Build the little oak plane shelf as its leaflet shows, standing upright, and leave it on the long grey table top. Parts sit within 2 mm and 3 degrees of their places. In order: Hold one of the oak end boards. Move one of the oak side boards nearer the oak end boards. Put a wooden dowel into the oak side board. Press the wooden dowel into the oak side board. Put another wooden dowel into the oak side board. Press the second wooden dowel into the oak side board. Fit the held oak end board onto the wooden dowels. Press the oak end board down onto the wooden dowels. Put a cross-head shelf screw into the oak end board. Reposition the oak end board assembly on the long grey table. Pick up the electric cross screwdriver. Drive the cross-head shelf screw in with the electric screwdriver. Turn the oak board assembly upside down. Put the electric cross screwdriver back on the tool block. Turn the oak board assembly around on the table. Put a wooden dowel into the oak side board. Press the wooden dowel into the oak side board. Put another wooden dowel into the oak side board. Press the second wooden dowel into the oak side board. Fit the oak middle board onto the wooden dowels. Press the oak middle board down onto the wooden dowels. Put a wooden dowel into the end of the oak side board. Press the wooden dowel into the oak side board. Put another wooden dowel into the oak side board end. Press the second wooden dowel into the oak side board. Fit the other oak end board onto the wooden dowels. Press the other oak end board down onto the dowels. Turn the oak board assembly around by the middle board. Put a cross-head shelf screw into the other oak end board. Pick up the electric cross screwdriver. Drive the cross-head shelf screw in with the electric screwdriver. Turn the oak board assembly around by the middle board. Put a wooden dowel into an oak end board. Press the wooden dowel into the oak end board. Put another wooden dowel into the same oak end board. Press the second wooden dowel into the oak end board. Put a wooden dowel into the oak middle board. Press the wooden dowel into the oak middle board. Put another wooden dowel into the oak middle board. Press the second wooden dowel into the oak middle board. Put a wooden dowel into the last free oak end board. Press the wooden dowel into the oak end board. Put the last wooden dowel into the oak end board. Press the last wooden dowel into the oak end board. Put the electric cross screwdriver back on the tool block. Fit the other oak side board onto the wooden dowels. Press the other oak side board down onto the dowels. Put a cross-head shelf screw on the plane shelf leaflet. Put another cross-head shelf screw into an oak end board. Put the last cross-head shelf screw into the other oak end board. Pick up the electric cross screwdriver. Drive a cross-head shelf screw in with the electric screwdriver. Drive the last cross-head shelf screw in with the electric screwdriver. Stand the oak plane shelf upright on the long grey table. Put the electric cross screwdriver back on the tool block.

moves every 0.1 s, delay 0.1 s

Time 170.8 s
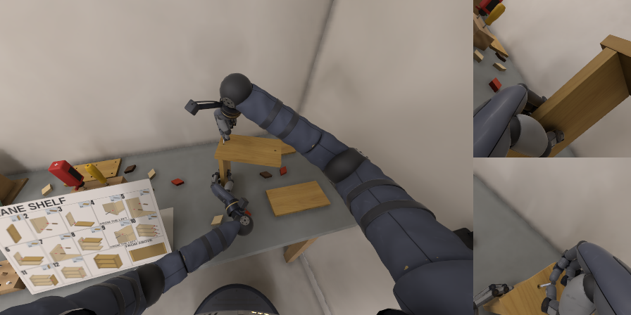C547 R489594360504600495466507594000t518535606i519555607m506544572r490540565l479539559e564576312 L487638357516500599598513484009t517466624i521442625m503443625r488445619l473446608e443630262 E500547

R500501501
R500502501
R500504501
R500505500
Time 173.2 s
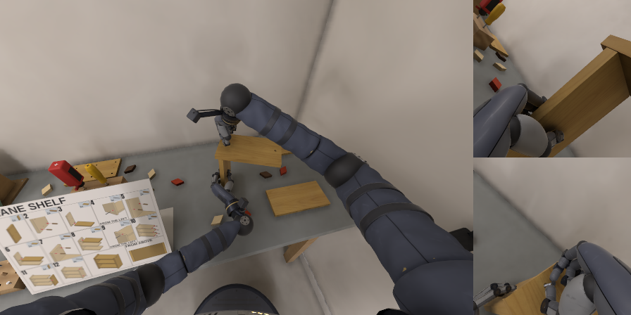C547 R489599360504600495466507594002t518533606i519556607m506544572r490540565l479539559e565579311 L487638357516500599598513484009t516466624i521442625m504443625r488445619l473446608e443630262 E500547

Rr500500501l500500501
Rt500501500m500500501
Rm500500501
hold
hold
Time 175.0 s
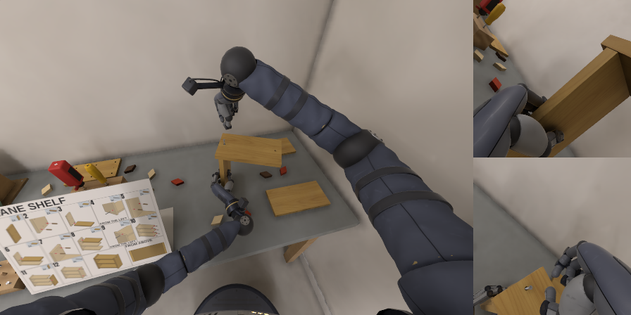C547 R491580361504600495467507594006t517531606i518562607m506544574r490540566l479539559e567563315 L488637357516500599598513484009t516466624i521442625m504443625r488445619l473446608e443630262 E500547

R549496513501508501500e535501492 L499489500
R550497513501509501500 L498476500e492499503
R548496512502509501500 L491465499e485498503
R547496510502508501500 L481462498t506446464i499526486l502504499e479498500
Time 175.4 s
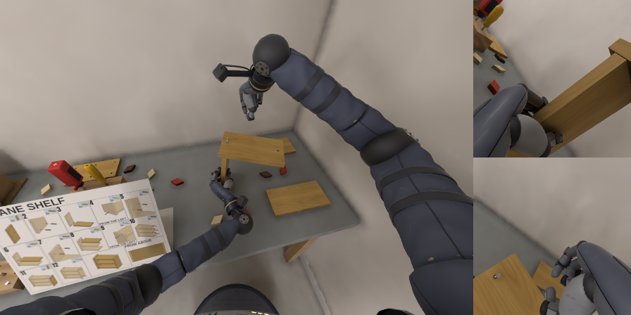C547 R511577366502600496479504598006t517531606i518562607m506544574r490540566l479539559e581562311 L487633357515502599598513484009t513468624i521444625m504443625r488444619l472444609e440630261 E500547

R548496510501508501500 L471460497501499499500t508445464i499523487m501513493r502509496e473497498
R547496511501508500500 L465457497e470496498
R542497510502507500500 L464457497501499500500t510445463r501509496e469495498
R533498508501506501500 L464458497r500508496e470493499
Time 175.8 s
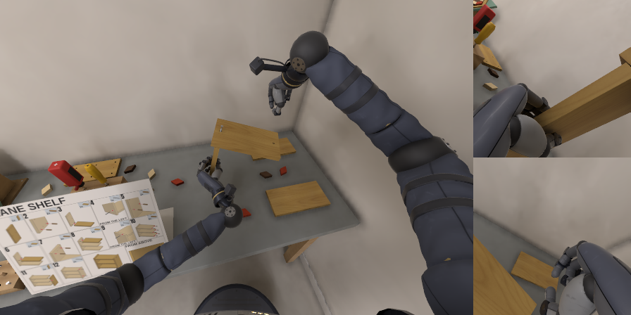C547 R533575371501600499491502600006t517531606i518562607m506544574r490540566l479539559e594562306 L475616357515501599598514485009t511469624i520446624m504443625r489442619l472442609e429629261 E500547

R518498504 L464457497e471492500
L463457497501499499500e472490501
R499499499501500499500 L463458497e473489502
R499500499 L463458497501499499500e473488502
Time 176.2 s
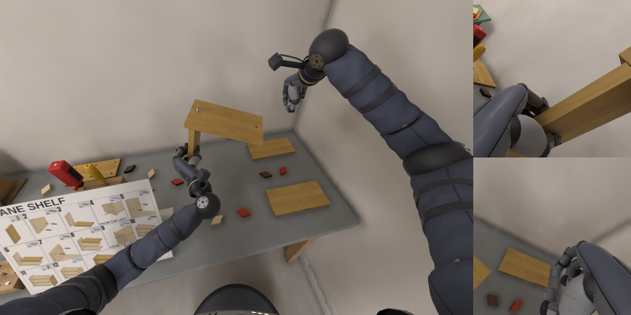C547 R542575374499600499496501600006t517531606i518562607m506544574r490540566l479539559e598562303 L459598355514501599598515486009t511469624i520445624m505443625r489442619l472442609e416625261 E500547

L464458497t512445463i500523488m500513493l503507497e474486503
L465457497501499500500e474484504
L464457497e474483504
L463458497e474482503
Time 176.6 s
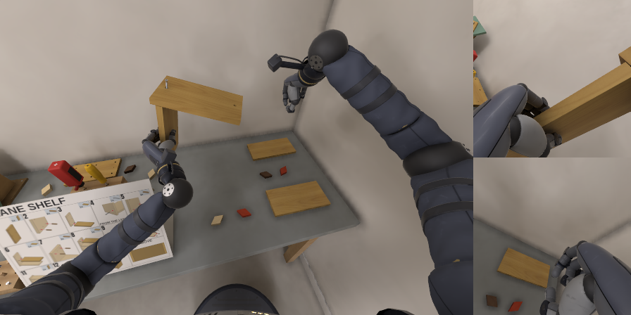C547 R542575374500600500496500600006t517531606i518562607m506544574r490540566l479539559e599563303 L443580355513501599598516487009t511469624i519445624m503443625r489443619l472443609e403619262 E500547

L461461496501499499500t512445463i500523488r500507497l502505499e472479499
L458466494e468476492
L453477492501498499500e462475480
L449488491e461473468
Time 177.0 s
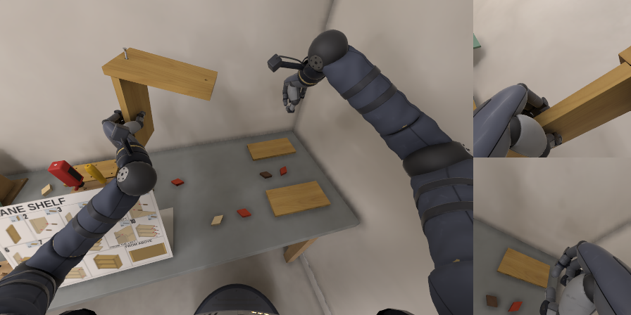C547 R542575374500600500496500600006t517531606i518562607m506544574r490540566l479539559e599563303 L426564353512500599598517488009t511469624i520445624m503443625r488442619l472442609e390609261 E500547

L453494491500499499500
L463497492t513445463l502506498
L480498495
hold
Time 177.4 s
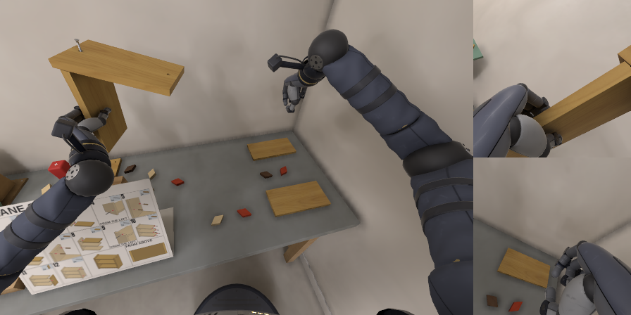C547 R542575374500600500496500600006t517531606i518562607m506544574r490540566l479539559e599563304 L406560350511500599598517489009t511469624i521445624m503443625r488442619l472442609e375597247 E500547

L501498500
hold
Lt514445462
hold
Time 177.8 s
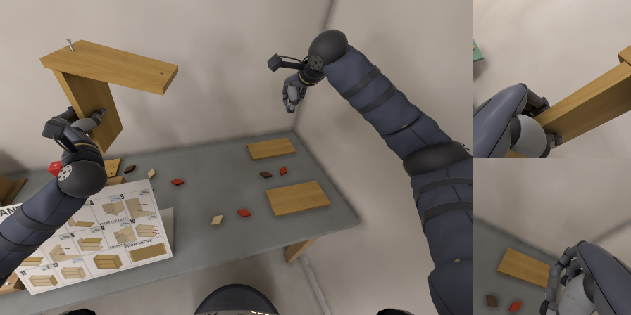C547 R542575374500600500496500600006t517531606i518562607m506544574r490540566l479539559e599562303 L404560350511500599598517489009t512469624i521445624m503443625r488443619l472443609e374595245 E500547

R500499498 L500498498
R500499498 L500498498
R501499498
hold
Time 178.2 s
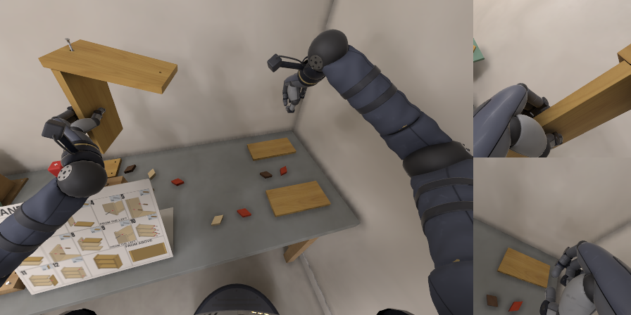C547 R542575373500600500496500600006t517531606i518562607m506544574r490540566l479539559e599562303 L404560349511500599598517489009t512469624i521445624m503443625r488443619l472443609e374595245 E500547

hold
hold
B503500503
B513500513
Lt514445461m502512494l501506498 B528501528
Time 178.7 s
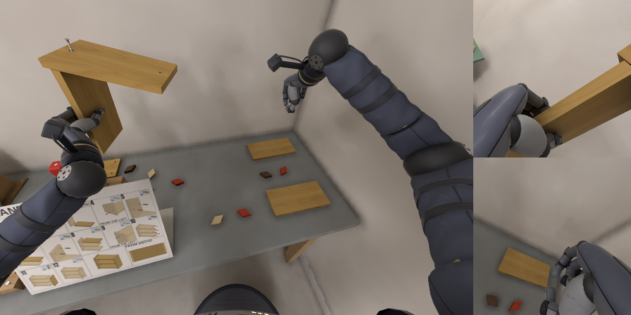C547 R542574373500600500496500600006t517531606i518562607m506544574r490540566l479539559e599563304 L404560349511500599598517489009t512469624i521445624m503443625r488443619l472443609e374595246 E500547

R498502504 L499501503 B542502543
B551503551
B554503553
L498500500 B552503550
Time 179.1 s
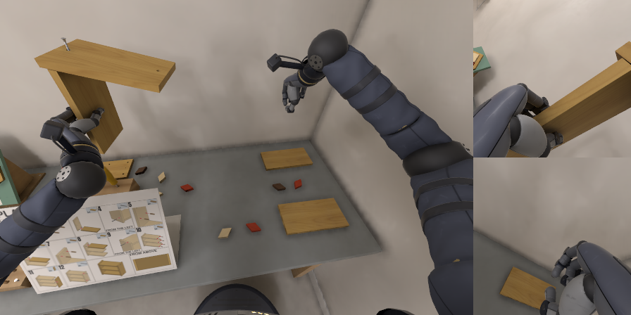C547 R541574373500600500496500600006t517531606i518562607m506544574r490540566l479539559e598563304 L404560349511500599598517489009t513468624i521445624m505443625r488443619l472444609e373595245 E500547

B544502543
B532501531
R502497495 B517501516
R503497495 L503496495 B505501507
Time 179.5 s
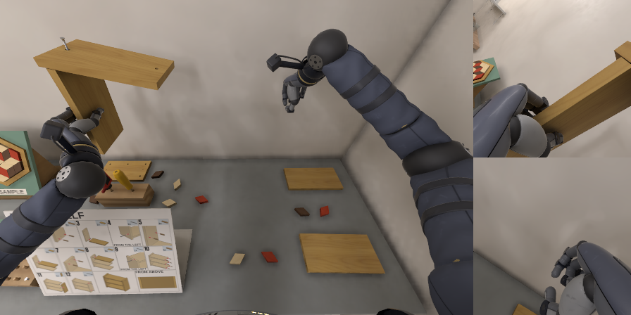C547 R541575373500600499496501600006t517531606i518562607m506544574r490540566l479539559e599562302 L404561349511501599598517489009t514468624i521444625m505443625r488443619l472444608e374595243 E500547

Lt514445461i499524487l501506498 B500501508
B499501517
B500501528
R497501502 L497500501 B500501538
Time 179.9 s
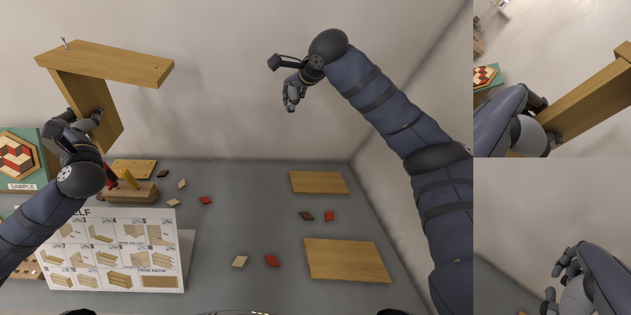C547 R541574373500600500496500600006t517531606i518562607m506544574r490540566l479539559e598562304 L404560349511500599598518490009t514468624i520444625m505443625r488443618l472445608e373595246 E500547

B500501546
B500501554
B500501560
Lr501505498l502505499 B500501566
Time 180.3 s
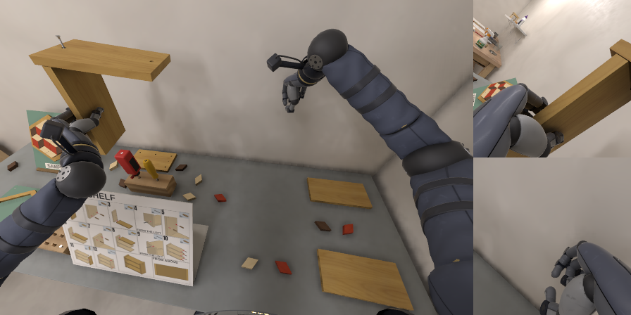C547 R541575373500600500496500600006t517531606i518562607m506544574r490540566l479539559e599562303 L404560349511500599598517489009t515468624i520443625m505443625r488444618l472446608e374595244 E500547

R500500499 B500501571
R499500500 L499499499 B500501575
Ll501503499 B500501578
B500501580
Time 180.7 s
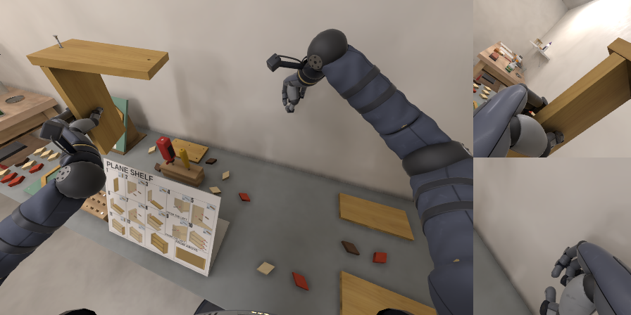C547 R541575373500600500496500600006t517531606i518562607m506544574r490540566l479539559e598562303 L404560349511500599598517489009t516467624i520443625m505443625r489444618l473447608e373595244 E500547

B499501580
B499501578
B500501576
B500501573
